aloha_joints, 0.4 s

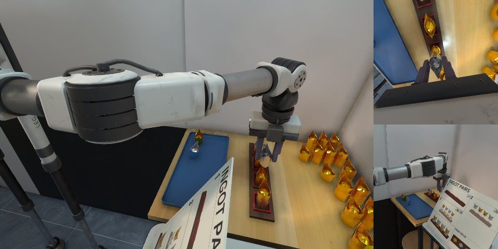R joints 17 96 -98 65 -81 85 -41, 861 170 863, 0 1 -100, 100 -3 0, 31. Torso joints 598. Base. Camera 754 -297 1233, -20 83 -53, 98 22 -2
[0.299, 1.672, -1.708, 1.141, -1.416, 1.485, -0.714, 0.28, 0.598, 0.000, 0.000, 0.000]

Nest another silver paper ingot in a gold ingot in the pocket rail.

[0.294, 1.631, -1.735, 1.140, -1.446, 1.442, -0.710, 0.28, 0.598, 0.000, 0.000, 0.000]
